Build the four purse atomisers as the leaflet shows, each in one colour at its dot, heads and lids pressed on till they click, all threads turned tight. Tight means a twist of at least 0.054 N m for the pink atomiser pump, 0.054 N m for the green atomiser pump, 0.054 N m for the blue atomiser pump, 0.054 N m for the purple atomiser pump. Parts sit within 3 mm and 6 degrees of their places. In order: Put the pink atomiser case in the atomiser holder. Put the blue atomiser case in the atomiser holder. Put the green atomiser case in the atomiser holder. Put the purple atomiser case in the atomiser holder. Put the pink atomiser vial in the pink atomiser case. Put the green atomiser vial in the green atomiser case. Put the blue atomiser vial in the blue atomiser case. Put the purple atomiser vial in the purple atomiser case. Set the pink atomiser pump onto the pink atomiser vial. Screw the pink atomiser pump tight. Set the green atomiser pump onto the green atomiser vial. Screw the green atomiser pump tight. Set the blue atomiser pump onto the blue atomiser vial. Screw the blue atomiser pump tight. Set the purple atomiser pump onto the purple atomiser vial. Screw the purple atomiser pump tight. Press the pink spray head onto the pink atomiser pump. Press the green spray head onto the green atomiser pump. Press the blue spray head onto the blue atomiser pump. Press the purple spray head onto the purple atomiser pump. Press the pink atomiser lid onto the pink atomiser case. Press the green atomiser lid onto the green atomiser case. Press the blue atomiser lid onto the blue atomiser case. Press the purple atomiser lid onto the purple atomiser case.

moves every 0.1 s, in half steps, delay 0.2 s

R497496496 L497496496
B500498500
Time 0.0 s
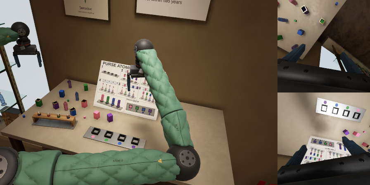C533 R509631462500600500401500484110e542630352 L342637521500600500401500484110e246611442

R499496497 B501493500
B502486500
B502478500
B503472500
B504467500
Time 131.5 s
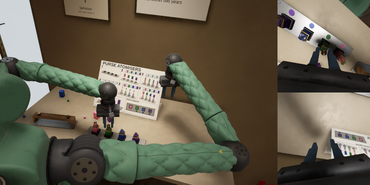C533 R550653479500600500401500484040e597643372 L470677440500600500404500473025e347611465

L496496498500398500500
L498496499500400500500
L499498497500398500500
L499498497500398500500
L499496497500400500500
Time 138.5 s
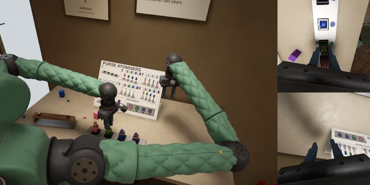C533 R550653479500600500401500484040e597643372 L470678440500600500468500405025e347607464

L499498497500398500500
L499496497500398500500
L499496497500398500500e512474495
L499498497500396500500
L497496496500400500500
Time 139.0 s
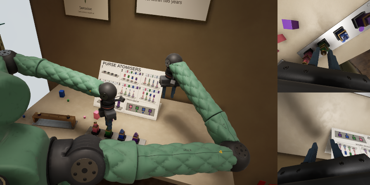C533 R550653479500600500401500484040e597643372 L470678440500600500569500427025e348600463

L496498498500400500500
L498496499500400500500
L499496497500396500500
L499496497500396500500
L499498497500398500500
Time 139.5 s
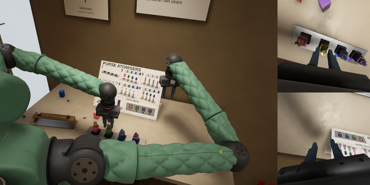C533 R550653479500600500401500484040e597643372 L470678440500600500600500505025e349592461

L499498497500404500500
L497496496500442500500
L496496498500480500500
hold
hold
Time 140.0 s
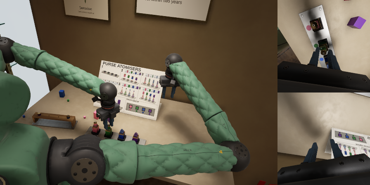C533 R550653479500600500401500484040e597643372 L470678440500600500569500572025e350586459

L499498497500522500484
L499498497500548500500
L499498497500574500500
L499498497500592500500
L499498497500598500500
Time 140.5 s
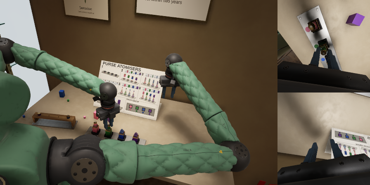C533 R550653479500600500401500484040e597643372 L470678440500600500589500545016e350590460

L499498497500602500500
L499498497501600498500
L499498497501602498500
L499498497500602500500
L499498497500604500500
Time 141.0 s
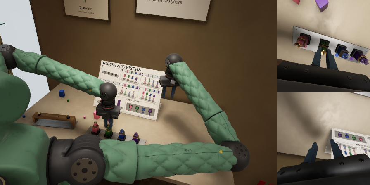C533 R550653479500600500401500484040e597643372 L470678440500600500588500453016e348599462

L499498497500604500500
L499498497500600500500
L499498497498600499500
L499498497499600497500
L499498497501602498500e503522504
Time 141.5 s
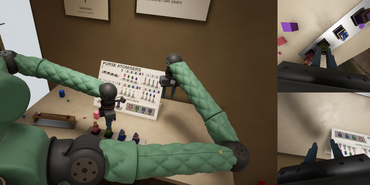C533 R550653479500600500401500484040e597643372 L470678440499600500510500400016e348606464

L499498497500600500500
L499498497500602500500
L499498497500602500500
L498498499500602500500
L498498499500600500500
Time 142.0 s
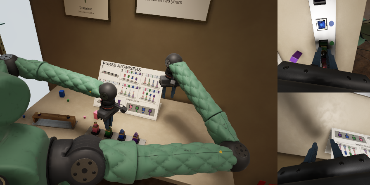C533 R550653479500600500401500484040e597643372 L470678440500600500423500436016e347611464

L499498497501600498500
L499498497501602498500
L499498497500602500500
L499498497500604500500
L499498497500602500500
